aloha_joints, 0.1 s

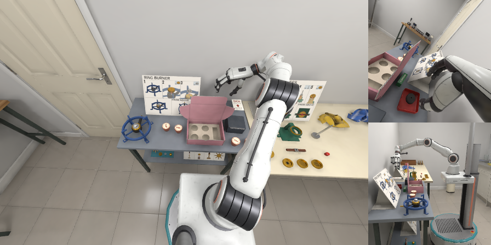R joints 23 55 53 11 116 -154, 708 -82 237, 2 29 -96, 7 95 29, 80, tips 21 16 177, 34 117 178, 9 117 178, -14 56 93, -31 56 85. Torso joints 573. Base. Camera 15 159 829, 58 3 -81, 5 -100 0
[0.410, 0.952, 0.927, 0.192, 2.025, -2.694, 0.59, 0.021, 0.016, 0.177, 0.034, 0.117, 0.178, 0.009, 0.117, 0.178, -0.014, 0.056, 0.093, -0.031, 0.056, 0.085, 0.573, 0.000, 0.000, 0.000]

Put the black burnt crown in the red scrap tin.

[0.412, 0.957, 0.905, 0.177, 2.051, -2.693, 0.59, 0.021, 0.016, 0.177, 0.034, 0.117, 0.178, 0.009, 0.117, 0.178, -0.014, 0.057, 0.093, -0.030, 0.056, 0.084, 0.573, 0.000, 0.000, 0.000]
